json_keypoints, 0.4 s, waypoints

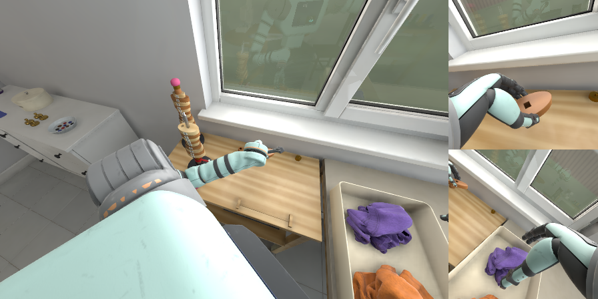R 462 -199 304, -10 18 -98, 87 50 0, 77, tips 12 -5 105, 18 84 105, 4 84 105. L 456 279 139, 46 -23 -86, -44 -90 0, 36, tips 13 -15 105, 17 -63 106, 3 -63 105. Base. Head 51 49. Camera 72 60 678, 37 51 -78, 77 -63 -5
{"right": {"points": [473.8, -220.8, 420.9, 419.8, -223.2, 303.4, 503.7, -174.7, 303.8], "thumb": [12.2, -5.3, 104.8], "index": [17.6, 84.0, 105.4], "middle": [3.5, 84.4, 105.4]}, "left": {"points": [400.1, 306.0, 241.5, 443.4, 253.7, 138.6, 467.9, 303.8, 138.6], "thumb": [13.2, -14.6, 104.7], "index": [17.1, -62.9, 105.6], "middle": [2.8, -63.2, 105.3]}, "base": [0.0, 0.0, 0.000], "head": [0.884, 0.852]}

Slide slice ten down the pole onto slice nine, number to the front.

{"right": {"points": [473.5, -220.0, 421.0, 419.6, -222.6, 303.4, 503.5, -174.1, 303.8], "thumb": [12.2, -5.3, 104.9], "index": [17.4, 84.8, 105.3], "middle": [3.6, 84.3, 105.4]}, "left": {"points": [348.1, 427.9, 349.2, 379.4, 370.6, 246.4, 407.6, 401.0, 246.4], "thumb": [14.9, -36.7, 99.6], "index": [16.8, -48.3, 102.5], "middle": [3.2, -55.1, 103.3]}, "base": [0.0, 0.1, 0.000]}
